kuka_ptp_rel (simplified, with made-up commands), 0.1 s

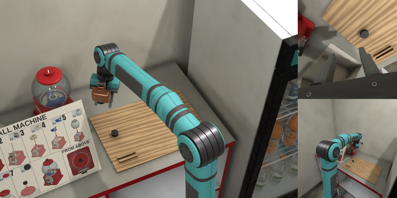R joints -15 1 96 11 88 -139, 620 193 163, -14 16 -98, -46 -88 -8, 46. Base. Camera -682 507 1569, 65 -25 -72, -35 -94 2

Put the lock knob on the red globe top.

PTP_REL {A1 -0.49, A2 -1.11, A3 2.91, A4 -1.74, A5 -2.54, A6 -1.86}
